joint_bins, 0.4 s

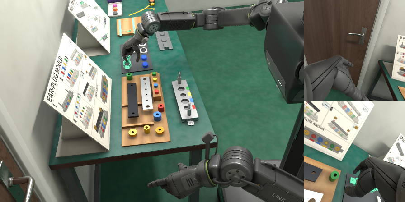R joints 52 49 -43 86 45 -71 39, 629 -339 86, 2 7 -100, 97 -23 0, 25, tips 13 14 105, 13 65 105, 5 37 63, -8 34 56, -18 32 50. L joints -8 58 15 125 51 -56 77, 500 331 155, 43 -61 -67, -82 -57 0, 61, tips 13 11 103, 13 -89 104, 5 -37 63, -9 -34 56, -18 -33 50. Torso joints 666. Base. Camera 494 777 812, 4 -75 -66, -100 1 -7

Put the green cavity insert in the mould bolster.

126 114 122 119 115 133 135 77 128 128 128 128 128 128 128 128 128 128 128 128 128 128 128 128 128 128 128 128 128 128 191 128 128 128 128 128 128 128 128 128 128 128 128 128 128 128 128 128 128 128
